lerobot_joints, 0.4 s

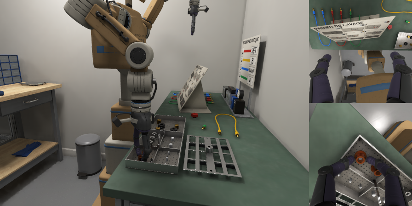R joints 75 86 -115 91 -50 -2 -30, 216 -583 910, 0 0 -100, -56 83 0, 26, tips 0 -21 146, 0 21 147. L joints 153 4 -131 82 -73 66 -117, 374 166 1357, 0 0 -100, 0 -100 0, 126, tips 0 75 146, 0 -74 147. Torso joints 654. Base. Camera 340 -1101 1218, -15 96 -25, 99 16 1
{"right_j1.pos": 75.3, "right_j2.pos": 86.5, "right_j3.pos": -114.9, "right_j4.pos": 91.3, "right_j5.pos": -50.2, "right_j6.pos": -2.0, "right_j7.pos": -30.0, "right_grip.pos": 20, "right_thumb_x.pos": 0.0, "right_thumb_y.pos": -21.3, "right_thumb_z.pos": 145.6, "right_index_x.pos": 0.0, "right_index_y.pos": 20.9, "right_index_z.pos": 146.6, "left_j1.pos": 153.1, "left_j2.pos": 4.2, "left_j3.pos": -131.1, "left_j4.pos": 81.7, "left_j5.pos": -72.8, "left_j6.pos": 66.2, "left_j7.pos": -116.6, "left_grip.pos": 100, "left_thumb_x.pos": 0.0, "left_thumb_y.pos": 74.6, "left_thumb_z.pos": 146.0, "left_index_x.pos": 0.0, "left_index_y.pos": -74.1, "left_index_z.pos": 146.5, "t1.pos": 653.8, "forward.pos": 0.0, "left.pos": 0.0, "turn_left.pos": 0.0}

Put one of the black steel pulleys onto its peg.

{"right_j1.pos": 80.1, "right_j2.pos": 90.5, "right_j3.pos": -108.8, "right_j4.pos": 104.1, "right_j5.pos": -61.7, "right_j6.pos": -6.9, "right_j7.pos": -23.5, "right_grip.pos": 28, "right_thumb_x.pos": 0.0, "right_thumb_y.pos": -27.9, "right_thumb_z.pos": 145.6, "right_index_x.pos": 0.0, "right_index_y.pos": 27.1, "right_index_z.pos": 146.6, "left_j1.pos": 153.0, "left_j2.pos": 4.3, "left_j3.pos": -131.1, "left_j4.pos": 81.7, "left_j5.pos": -72.8, "left_j6.pos": 66.2, "left_j7.pos": -116.6, "left_grip.pos": 100, "left_thumb_x.pos": 0.0, "left_thumb_y.pos": 74.6, "left_thumb_z.pos": 146.0, "left_index_x.pos": 0.0, "left_index_y.pos": -74.1, "left_index_z.pos": 146.5, "t1.pos": 653.8, "forward.pos": 0.0, "left.pos": 0.0, "turn_left.pos": 0.0}
